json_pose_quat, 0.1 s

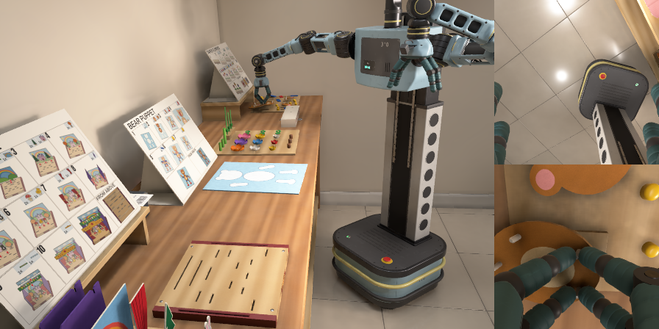R 200 -756 838, -4 3 -100, -81 58 4, 1, tips 19 -8 131, 19 9 131, -19 9 131, -19 -8 131. L 342 354 1086, 0 0 -100, 24 -97 0, 112, tips 19 66 131, 19 -66 131, -19 -66 131, -19 66 131. Base. Camera 1361 1172 1343, -44 -82 -37, -87 49 -7
{"right": {"position": [0.200, -0.756, 0.838], "rotation": [0.010, 0.456, -0.890, -0.019], "gripper": 0.001, "thumb": [0.019, -0.008, 0.131], "index": [0.019, 0.009, 0.131], "middle": [-0.019, 0.009, 0.131], "ring": [-0.019, -0.008, 0.131]}, "left": {"position": [0.342, 0.354, 1.086], "rotation": [0.000, -0.992, -0.123, -0.002], "gripper": 0.112, "thumb": [0.019, 0.066, 0.131], "index": [0.019, -0.066, 0.131], "middle": [-0.019, -0.066, 0.131], "ring": [-0.019, 0.066, 0.131]}, "base": [0.000, 0.000, 0.000]}

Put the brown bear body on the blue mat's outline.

{"right": {"position": [0.183, -0.741, 0.852], "rotation": [0.009, 0.456, -0.890, -0.021], "gripper": 0.000, "thumb": [0.019, -0.005, 0.130], "index": [0.019, 0.003, 0.129], "middle": [-0.019, 0.005, 0.129], "ring": [-0.019, -0.004, 0.129]}, "left": {"rotation": [-0.001, -0.992, -0.123, -0.002]}}
